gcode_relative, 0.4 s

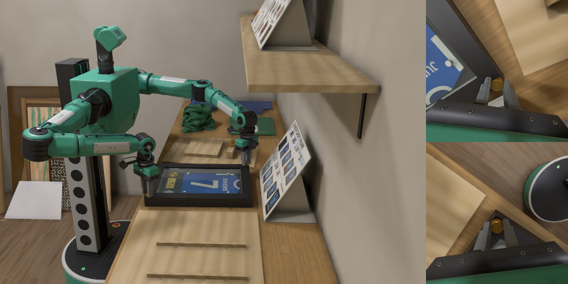R 382 -424 57, 0 0 -100, -82 58 0, 24. L 729 -60 57, 0 0 -100, 57 82 0, 24. Base. Camera 925 -1792 831, -19 91 -36, 98 20 -1

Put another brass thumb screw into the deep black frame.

T1 G91 G1 X0.4 Y-0.3 Z0.9 A0.3 B0.1 C-1.4 S0.0
T2 G91 G1 X0.0 Y0.2 Z0.8 A0.0 B0.0 C-1.6 S0.1
